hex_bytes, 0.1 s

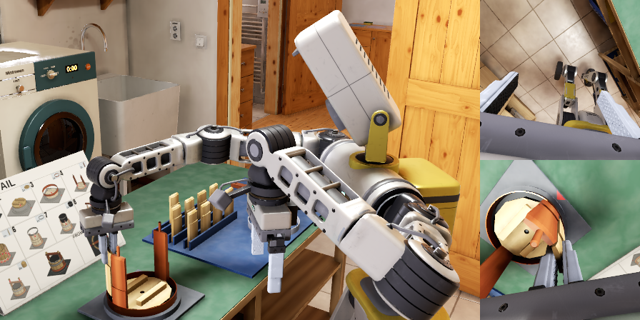R -286 665 1153, -1 100 0, -88 -1 -48, 9. L 54 487 827, 0 100 0, -19 0 98, 110. Base. Camera 1638, 1 34 94, 100 -2 0

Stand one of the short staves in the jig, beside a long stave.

7FF7FB850800800800FFF800800800800800800000800800800
